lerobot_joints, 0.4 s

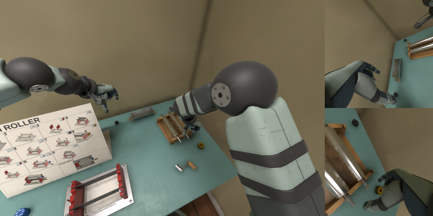R joints 135 -14 16 101 32 -34 62, 476 -150 940, -27 14 -95, 44 -86 -25, 41, tips 12 2 104, 12 74 105, 5 37 62, -8 34 55. L joints 148 49 53 113 54 -9 -42, 506 205 1134, 5 -2 -100, -95 32 -5, 45, tips 13 2 104, 13 -75 105, 5 -36 63, -8 -34 55. Torso joints 746. Base. Camera 135 0 1481, 70 -1 -71, -2 -100 0
{"right_j1.pos": 135.1, "right_j2.pos": -13.6, "right_j3.pos": 16.3, "right_j4.pos": 100.9, "right_j5.pos": 31.5, "right_j6.pos": -34.2, "right_j7.pos": 61.8, "right_grip.pos": 51, "right_thumb_x.pos": 12.4, "right_thumb_y.pos": 2.2, "right_thumb_z.pos": 104.5, "right_index_x.pos": 12.3, "right_index_y.pos": 74.4, "right_index_z.pos": 105.1, "right_middle_x.pos": 5.0, "right_middle_y.pos": 36.8, "right_middle_z.pos": 62.2, "right_ring_x.pos": -8.2, "right_ring_y.pos": 34.2, "right_ring_z.pos": 55.2, "left_j1.pos": 147.7, "left_j2.pos": 48.7, "left_j3.pos": 53.4, "left_j4.pos": 113.2, "left_j5.pos": 54.3, "left_j6.pos": -8.9, "left_j7.pos": -42.3, "left_grip.pos": 56, "left_thumb_x.pos": 13.0, "left_thumb_y.pos": 2.0, "left_thumb_z.pos": 104.5, "left_index_x.pos": 12.8, "left_index_y.pos": -74.7, "left_index_z.pos": 105.2, "left_middle_x.pos": 5.2, "left_middle_y.pos": -36.4, "left_middle_z.pos": 62.6, "left_ring_x.pos": -8.4, "left_ring_y.pos": -33.6, "left_ring_z.pos": 55.4, "t1.pos": 745.8, "forward.pos": 0.0, "left.pos": 0.0, "turn_left.pos": 0.0}

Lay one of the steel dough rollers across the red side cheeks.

{"right_j1.pos": 131.9, "right_j2.pos": -11.9, "right_j3.pos": 18.0, "right_j4.pos": 99.2, "right_j5.pos": 34.8, "right_j6.pos": -32.5, "right_j7.pos": 60.4, "right_grip.pos": 31, "right_thumb_x.pos": 12.6, "right_thumb_y.pos": 13.0, "right_thumb_z.pos": 104.5, "right_index_x.pos": 12.4, "right_index_y.pos": 63.4, "right_index_z.pos": 105.2, "right_middle_x.pos": 5.2, "right_middle_y.pos": 36.9, "right_middle_z.pos": 62.0, "right_ring_x.pos": -8.2, "right_ring_y.pos": 34.2, "right_ring_z.pos": 55.3, "left_j1.pos": 131.8, "left_j2.pos": 39.1, "left_j3.pos": 54.0, "left_j4.pos": 106.4, "left_j5.pos": 36.2, "left_j6.pos": -1.3, "left_j7.pos": -51.7, "left_grip.pos": 29, "left_thumb_x.pos": 13.0, "left_thumb_y.pos": -15.5, "left_thumb_z.pos": 104.4, "left_index_x.pos": 12.8, "left_index_y.pos": -63.2, "left_index_z.pos": 105.0, "left_middle_x.pos": 5.2, "left_middle_y.pos": -36.4, "left_middle_z.pos": 62.4, "left_ring_x.pos": -8.4, "left_ring_y.pos": -33.7, "left_ring_z.pos": 54.7, "t1.pos": 745.2, "forward.pos": 0.1, "left.pos": 0.0, "turn_left.pos": 0.0}
